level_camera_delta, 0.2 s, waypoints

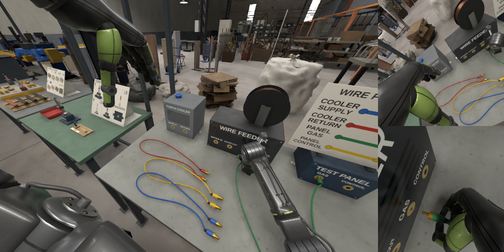R 278 556 419, -24 70 67, 72 59 -36, 3, tips 18 34 106, 18 59 108, 6 45 63, -10 43 56, -22 42 51. L -105 93 242, 0 100 0, -47 0 -88, 96, tips 15 12 123, 21 -106 124, 4 -106 125, -13 -107 122, -28 -104 102. Base. Camera 598, 0 61 79, 100 0 0

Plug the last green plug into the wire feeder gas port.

R507502513500500500497t501507496i502491495m500500500r500500500l501499501 L500500500500500500500 B500500501
